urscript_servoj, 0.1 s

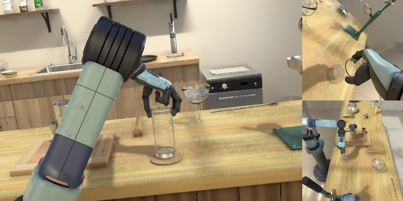R joints -20 32 75 87 -68 89 97, 285 461 152, 0 0 -100, 100 0 0, 56, tips 15 10 125, 24 81 125, 7 81 125, -10 43 56, -22 41 51. Camera 288 -679 469, -3 97 -24, 99 0 -11
servoj([-0.3485, 0.5580, 1.3129, 1.5150, -1.1818, 1.5585, 1.6998])
rq_move(107)
set_thumb([0.015, 0.010, 0.125])
set_index([0.024, 0.081, 0.125])
set_middle([0.007, 0.081, 0.125])
set_ring([-0.010, 0.043, 0.056])
set_little([-0.022, 0.041, 0.051])

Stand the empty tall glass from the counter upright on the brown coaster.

servoj([-0.3499, 0.5629, 1.3053, 1.5314, -1.1862, 1.5454, 1.7139])
rq_move(147)
set_thumb([0.018, 0.040, 0.119])
set_index([0.023, 0.067, 0.123])
set_middle([0.005, 0.066, 0.121])
set_little([-0.021, 0.041, 0.052])
